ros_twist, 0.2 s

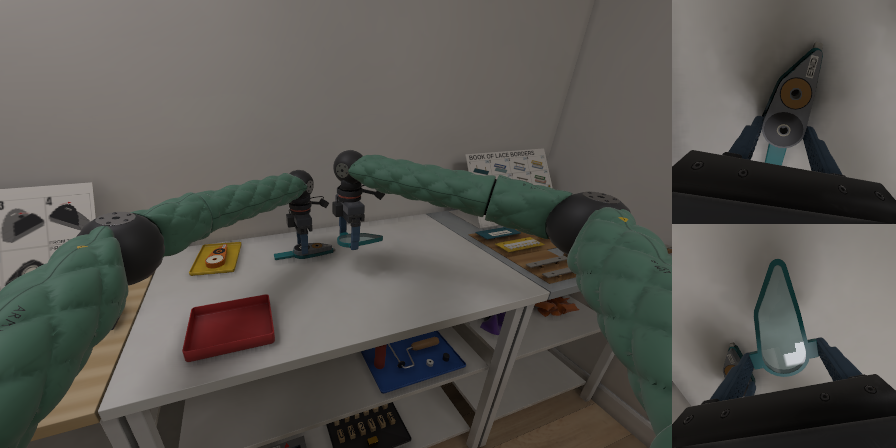R 897 -206 107, 0 0 -100, -99 -13 0, 85. L 1016 -80 33, 0 0 -100, -99 -12 0, 56. Camera 157 -21 498, 89 -18 -41, -20 -98 0

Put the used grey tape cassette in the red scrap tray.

right_twist: {linear: {x: 0.000, y: 0.000, z: 0.000}, angular: {x: 0.00, y: 0.00, z: 0.00}}
right_gripper: {position: 0.072}
left_twist: {linear: {x: -0.006, y: 0.003, z: 0.136}, angular: {x: 0.00, y: 0.00, z: 0.00}}
left_gripper: {position: 0.042}
